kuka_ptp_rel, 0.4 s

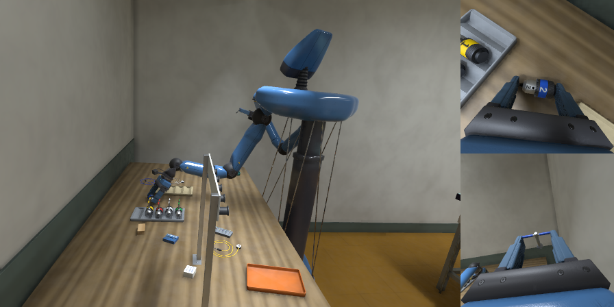R joints -3 37 94 87 -63 130, 661 18 476, 31 91 27, 95 -32 -1, 53. L joints 77 20 83 -11 -69 -162, 177 809 24, -4 58 -82, 100 8 0, 72. Torso joints 591. Base. Camera -1167 1093 664, 85 -47 -25, -46 -88 10

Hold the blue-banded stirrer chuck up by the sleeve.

R: GRIP(43.0)
L: PTP_REL {A1 -0.08, A2 -0.15, A3 0.53, A4 -0.02, A5 -0.41, A6 0.00}
L: GRIP(79.7)
